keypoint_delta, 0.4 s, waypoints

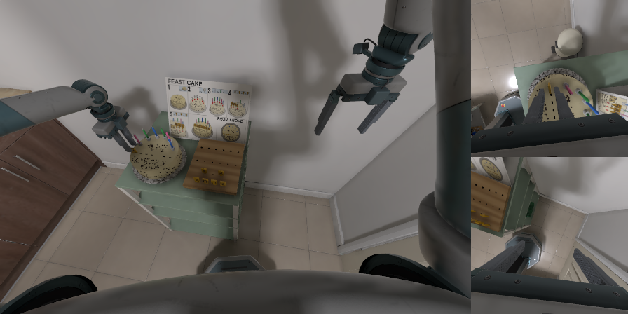R 323 379 381, 0 100 -1, 100 0 6, 128. L -453 579 479, 0 100 0, 16 0 99, 26. Base. Camera 712, 0 81 59, 100 0 0

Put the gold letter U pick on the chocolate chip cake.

R501500500499501500499501500 L651487446500500500500500500 B500500500
